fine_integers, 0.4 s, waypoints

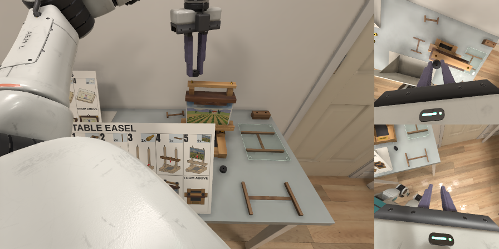R 347 -236 324, 32 14 -94, 39 -92 0, 28. L 487 391 341, 1 0 -100, 95 -32 1, 27. Base. Head 46 43. Camera 128 59 556, 51 52 -68, 72 -70 0
34732,-23633,32358,-29641,-6010,-5275,2754,48696,39144,34085,25464,18256,97,2678,0,0,0,7975,7510

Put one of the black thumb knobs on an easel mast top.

34734,-23629,32356,-29641,-6010,-5274,2754,49219,40553,32606,25529,18306,67,0,-4,4,3,7953,7516
